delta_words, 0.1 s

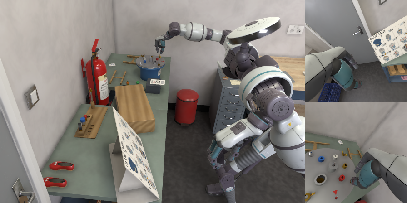R 82 788 1936, -4 100 3, -68 -5 73, 7, tips 23 39 153, 23 79 155, 9 54 93. L 262 624 579, 0 100 0, 95 0 33, 40, tips 21 -27 153, 30 -88 155, 6 -88 154. Base. Camera 1006, 2 56 83, 100 -3 0

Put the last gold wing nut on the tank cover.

R left 21 up 16 near 39 ccw 3 close 7t498502500i500497500m499500500 L away 1 open 1t500500500i500500500 B500500500
